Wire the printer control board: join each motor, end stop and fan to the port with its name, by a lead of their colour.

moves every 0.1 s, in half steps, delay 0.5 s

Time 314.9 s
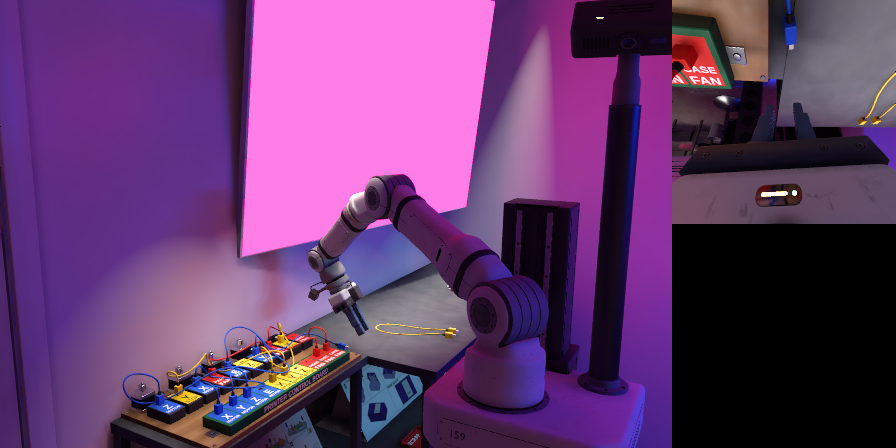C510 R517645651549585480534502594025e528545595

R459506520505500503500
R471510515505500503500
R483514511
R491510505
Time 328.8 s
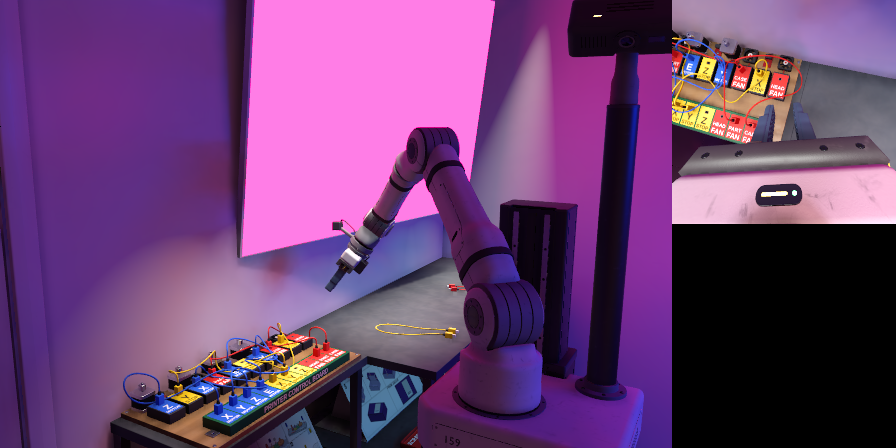C510 R494616659443582510522503597025e550515580

B561500490
B563500488
B564500487
B564500487
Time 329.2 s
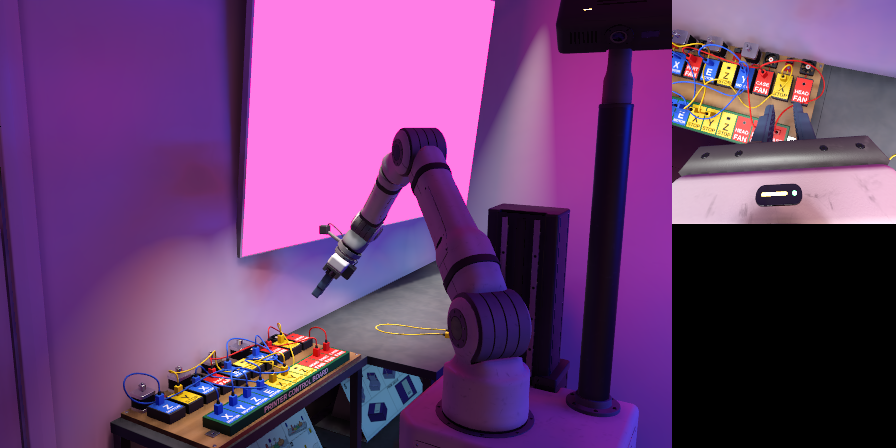C510 R485616644443582511524503597025e541515566

B563500486
B561500485
B557499485
B552499485
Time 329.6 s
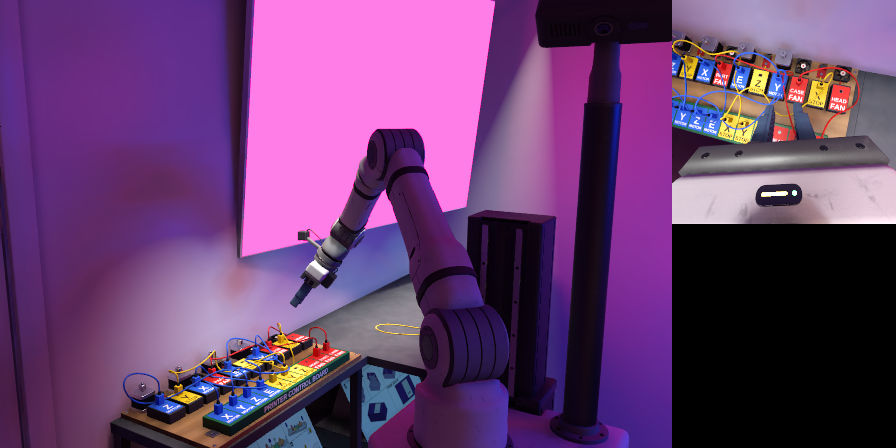C510 R472616623444582512525503597025e527515545

B548499486
B542499488
B535500488
B528500489
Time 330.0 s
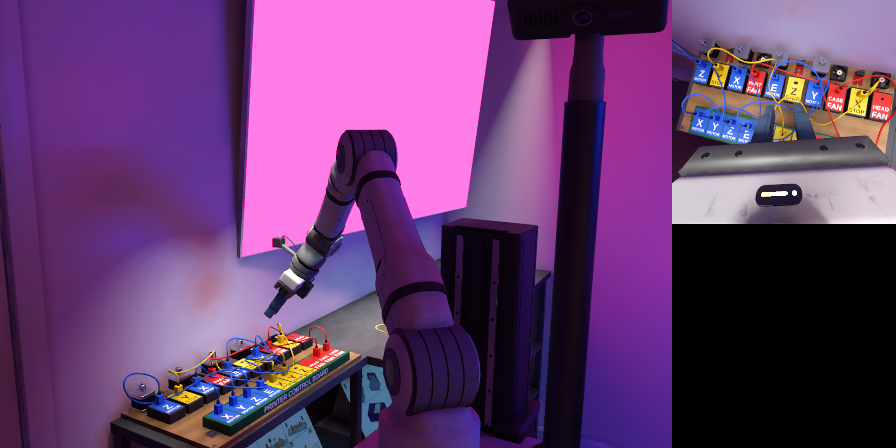C510 R458616602444582513526503596025e512515523

B521500489
B513500491
hold
hold
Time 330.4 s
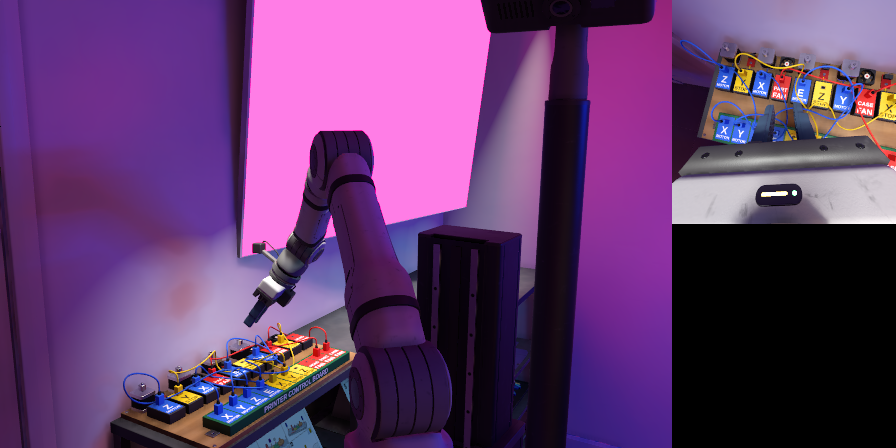C510 R449616588444582514528503596025e501515506

hold
hold
hold
hold
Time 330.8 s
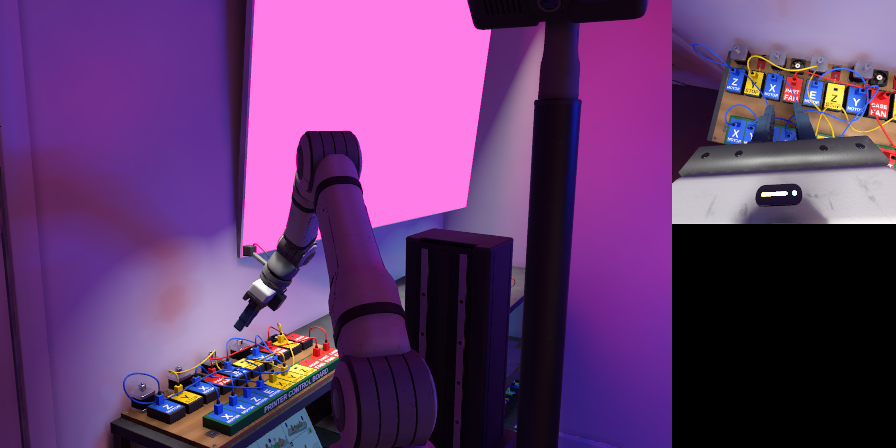C510 R446616582444582514529503596025e496515499

hold
hold
R497502500 B500500500
R487510506500506497500
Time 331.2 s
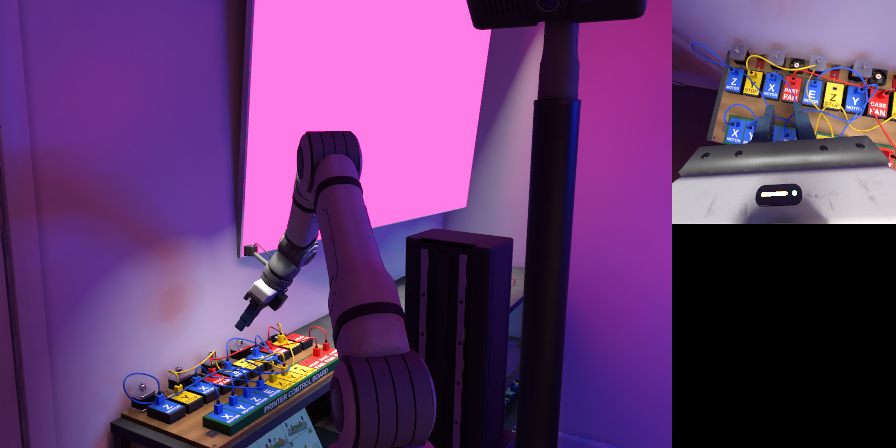C510 R446616583444582514529503596025e496515499

R473522514499514496500
R456534522499520493500
R449542526499524493500
R455538521501522494500
R467532516502518496500
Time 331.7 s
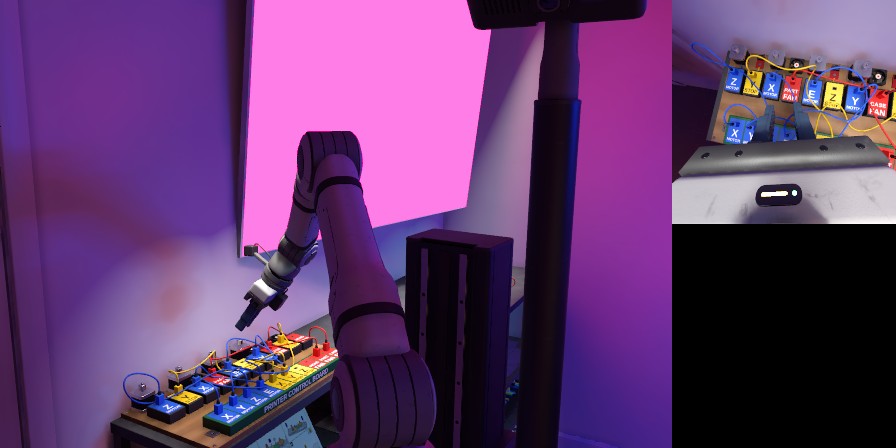C510 R446616583444582514529503596025e496515499

R474542513502514499500
R477556513502512499500
R485558507
R494542502
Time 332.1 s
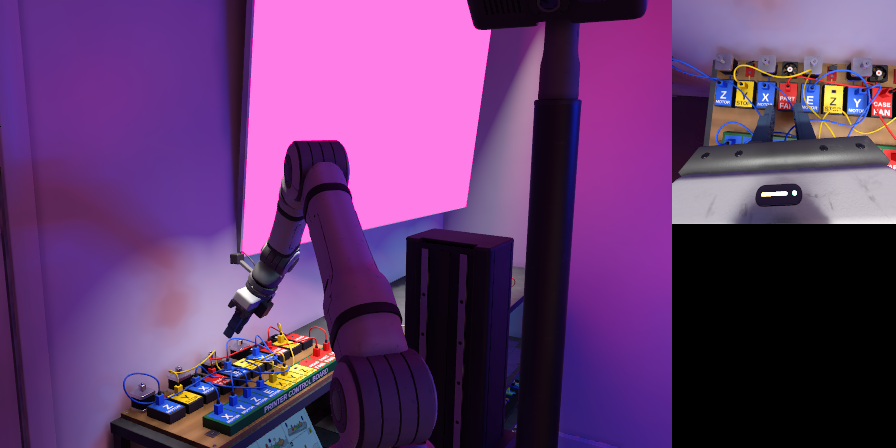C510 R438623587450584521542502591025e490520502

R500520500
R502506499
R502500499
hold
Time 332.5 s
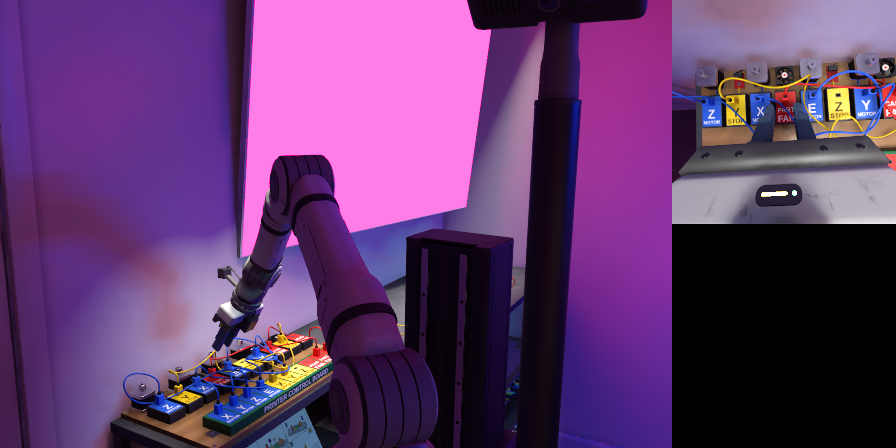C510 R432632590455585527552500585025e484526505

hold
hold
R494514502
R489528506
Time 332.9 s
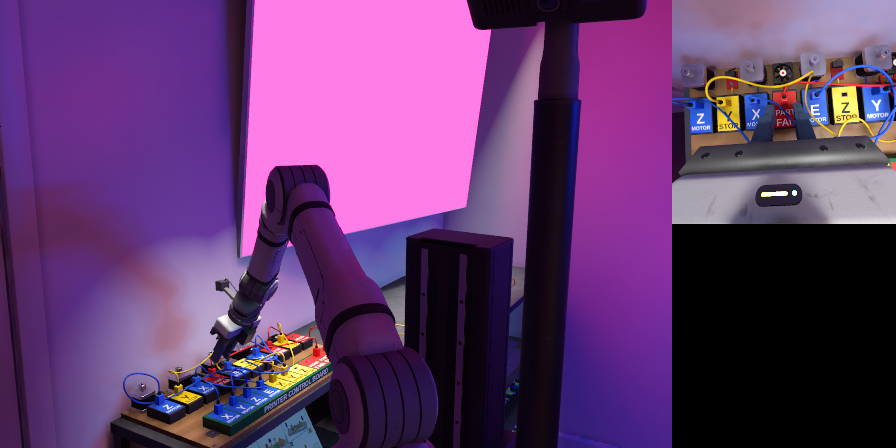C510 R431638591455585528553500585025e483530506

R486534508
R488532507
R489526506
R489524506
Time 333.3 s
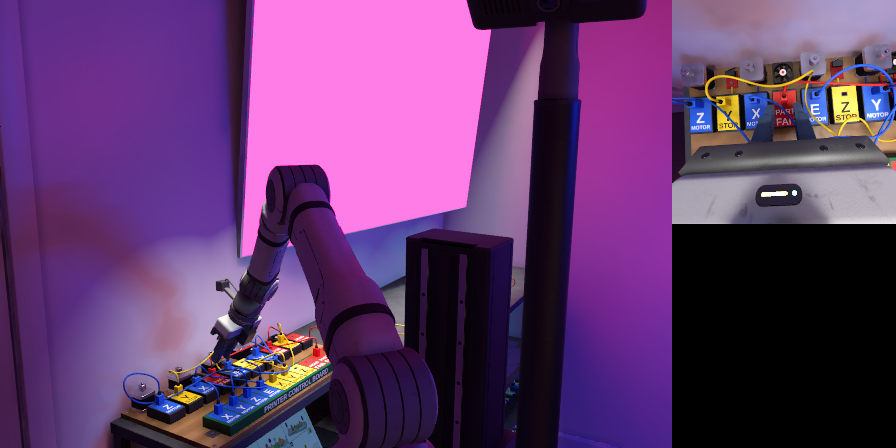C510 R431638591455585528553500585025e483530506

R491520505
R493514503
R496508501
hold
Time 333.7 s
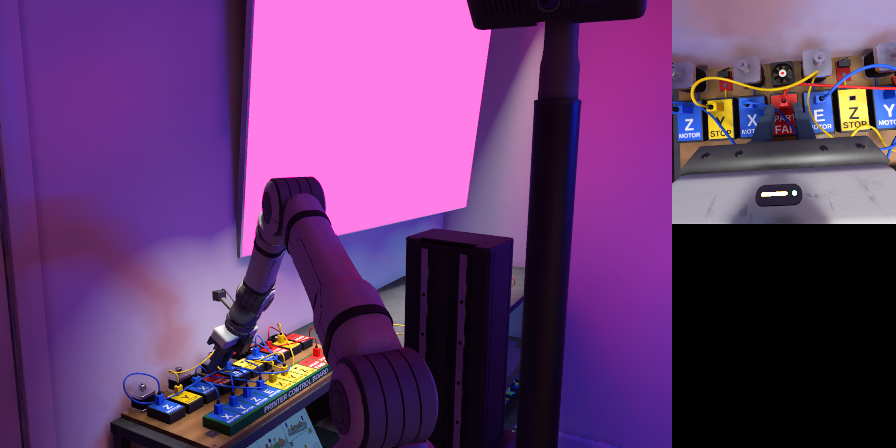C510 R428646592455585527553500585025e481535509

R500500500
hold
hold
hold
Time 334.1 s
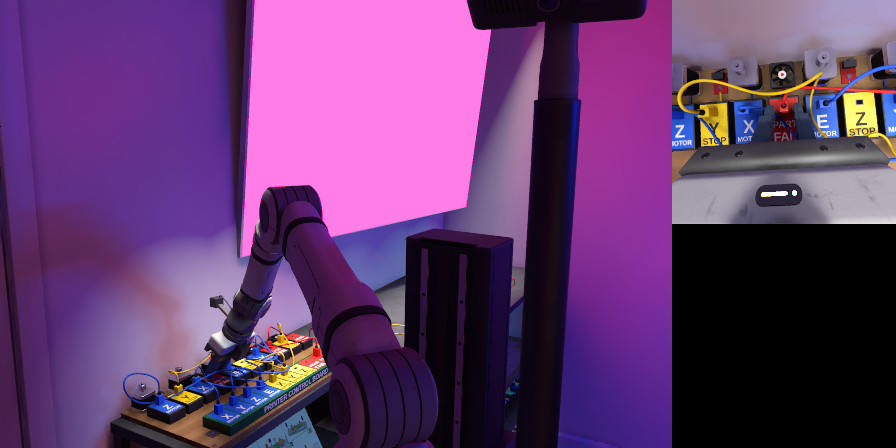C510 R427649593455585528553500585025e479539511

R500500500500500500475
hold
hold
hold
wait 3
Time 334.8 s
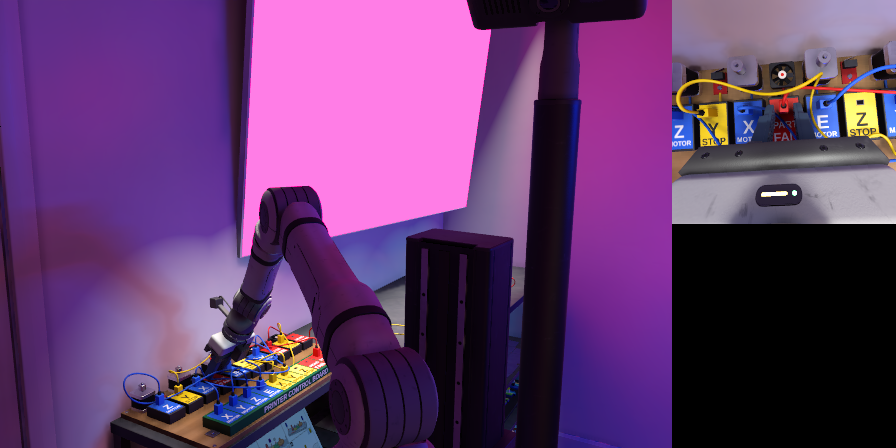C510 R427649593455585528553500585023e479539511

hold
R500506500
R500510500
R500516500
R500522500
R500526500
R498530501
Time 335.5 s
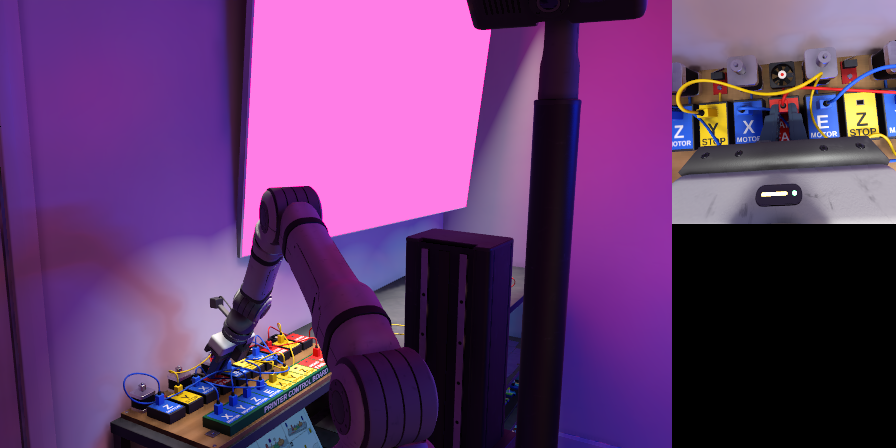C510 R427649593455585528553500585011e479539511

R498536501
R498540501
R498542501
hold
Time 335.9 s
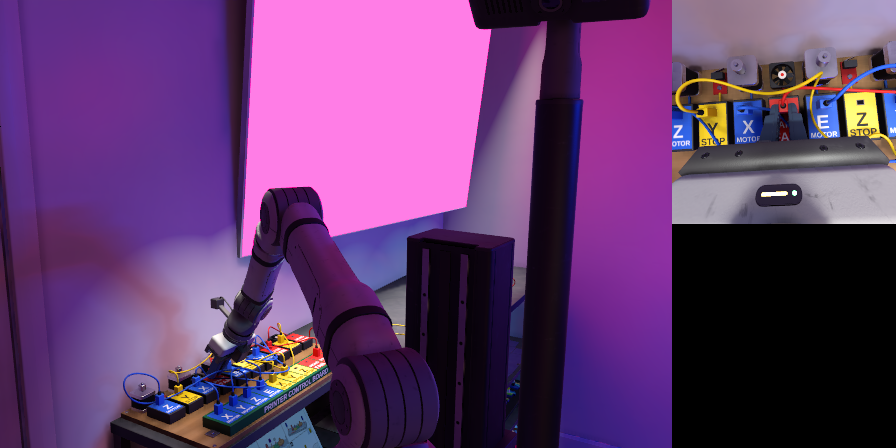C510 R427650593454584528552500585011e479540511

hold
R500522500
R500504497
R500500497
